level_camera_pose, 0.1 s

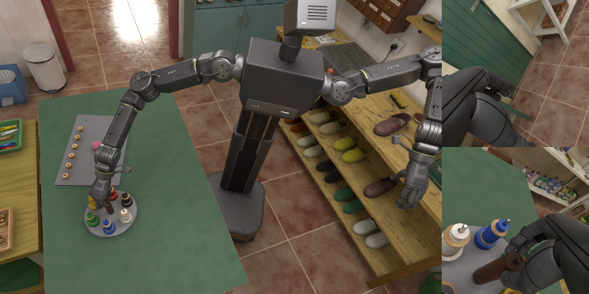R -312 1037 485, 0 100 2, -29 2 -96, 20, tips 10 23 104, 20 55 106, 5 57 105, -8 34 53, -17 33 47. L 641 713 419, 0 100 0, 18 0 98, 81, tips 13 10 103, 18 -89 104, 3 -90 105, -11 -90 102, -24 -88 86. Base. Camera 1156, 10 79 60, 99 -12 0
R422759371500600502471502404020t500500500i500500500m500500500r500500500l500500500 L660678355500600500518500598081t500500500i500500500m500500500r500500500l500500500 B500500500

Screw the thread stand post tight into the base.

R422759371500600501430501428004t504512497i498490497m500492497r500500498l500500498
